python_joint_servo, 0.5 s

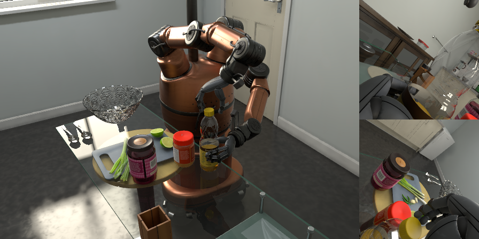R joints -12 72 -48 25 -5 110 125, 576 -265 974, 1 -1 -100, -72 -70 0, 48, tips 13 9 105, 17 70 106, 3 70 105, -10 70 102. L joints 6 114 65 43 24 29 -43, 568 -278 825, -32 -95 0, -95 32 0, 55, tips 13 -8 105, 17 -80 107, 3 -71 105, -11 -73 102. Torso joints 67. Camera 1348 -743 1445, -79 37 -49, 45 89 -5
right.servo_j([-0.212, 1.262, -0.846, 0.443, -0.085, 1.926, 2.179])
right.gripper.move(0.048)
right.move_thumb(0.013, 0.009, 0.105)
right.move_index(0.017, 0.070, 0.106)
right.move_middle(0.003, 0.070, 0.105)
right.move_ring(-0.010, 0.070, 0.102)
left.servo_j([0.104, 1.988, 1.142, 0.752, 0.411, 0.507, -0.749])
left.gripper.move(0.055)
left.move_thumb(0.013, -0.008, 0.105)
left.move_index(0.017, -0.080, 0.107)
left.move_middle(0.003, -0.071, 0.105)
left.move_ring(-0.011, -0.073, 0.102)
torso.move(0.067)

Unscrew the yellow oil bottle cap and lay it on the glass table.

right.servo_j([-0.239, 1.231, -0.850, 0.537, -0.091, 1.872, 2.180])
right.gripper.move(0.037)
right.move_thumb(0.013, 0.015, 0.105)
right.move_index(0.017, 0.064, 0.106)
right.move_middle(0.003, 0.063, 0.105)
right.move_ring(-0.010, 0.063, 0.103)
left.servo_j([0.104, 1.988, 1.141, 0.751, 0.411, 0.506, -0.747])
left.gripper.move(0.040)
left.move_thumb(0.016, -0.048, 0.093)
left.move_index(0.017, -0.067, 0.108)
left.move_middle(0.003, -0.059, 0.103)
left.move_ring(-0.011, -0.071, 0.102)
